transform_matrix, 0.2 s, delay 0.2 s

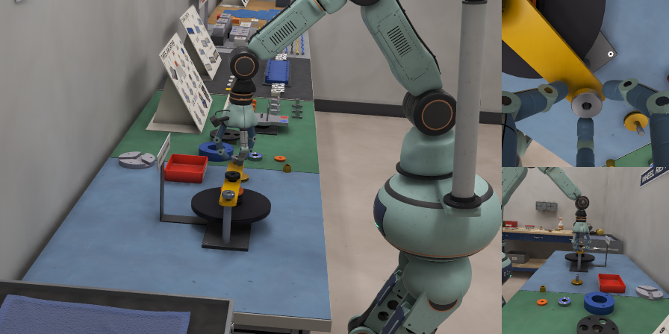R 474 71 998, 1 0 -100, 36 -93 0, 39, tips 0 -28 146, 24 14 146, -24 14 146. Base. Camera 353 1841 1648, 4 -93 -36, -100 -7 6
matrix: 0.934 0.356 0.011 0.474 0.356 -0.934 -0.001 0.071 0.010 0.005 -1.000 0.998; gripper: 0.039; thumb: 0.000 -0.028 0.146; index: 0.024 0.014 0.146; middle: -0.024 0.014 0.146
base: 0.000 0.000 0.000

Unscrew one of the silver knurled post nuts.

matrix: 0.861 -0.508 0.008 0.474 -0.508 -0.861 -0.002 0.071 0.008 -0.002 -1.000 0.997; gripper: 0.029; thumb: 0.000 -0.023 0.146; index: 0.020 0.012 0.146; middle: -0.019 0.010 0.147
